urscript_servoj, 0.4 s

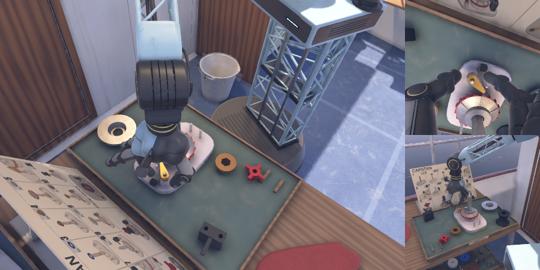R joints 5 64 57 92 116 -56 -56, 706 380 88, 6 4 -100, 63 -78 1, 40, tips 0 -33 176, 30 124 158, 0 31 178, -30 123 159. Torso joints 585. Camera 820 709 699, -34 -51 -79, -88 47 7
servoj([0.0879, 1.1221, 0.9916, 1.6042, 2.0241, -0.9828, -0.9796])
rq_move(188)
set_thumb([0.000, -0.033, 0.176])
set_index([0.030, 0.124, 0.158])
set_middle([0.000, 0.031, 0.178])
set_ring([-0.030, 0.123, 0.159])
set_torso([0.585])

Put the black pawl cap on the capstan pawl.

servoj([0.0444, 1.0874, 0.9256, 1.5751, 2.0655, -0.9964, -0.7535])
set_thumb([0.000, -0.032, 0.176])
set_index([0.030, 0.124, 0.157])
set_ring([-0.030, 0.125, 0.156])
set_torso([0.584])
